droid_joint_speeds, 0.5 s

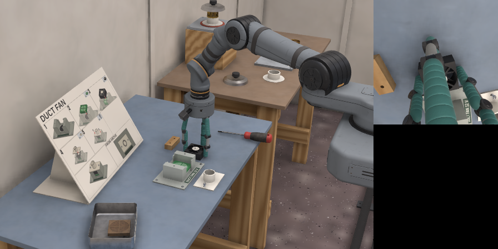R joints 5 19 75 67 -12 44 26, 639 -196 838, 1 -1 -100, -87 -50 0, 70. Torso joints 875. Base. Camera 2 1384 1792, 35 -82 -45, -91 -40 2

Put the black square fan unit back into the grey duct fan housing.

[-0.12, 0.04, -0.33, 0.28, -0.02, 0.06, 0.06, 0.52, 0.000, 0.000, 0.000, 0.000]
